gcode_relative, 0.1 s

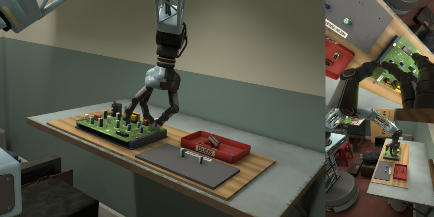R 759 198 897, -7 6 -100, -65 75 9, 8, tips 0 -17 175, 30 94 176, 0 14 178, -30 95 176. Base. Camera -1 -534 1213, 71 66 -26, 69 -72 8

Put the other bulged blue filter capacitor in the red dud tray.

G91 G1 X14.4 Y-18.1 Z-1.0 A0.5 B0.3 C0.0 S0.0
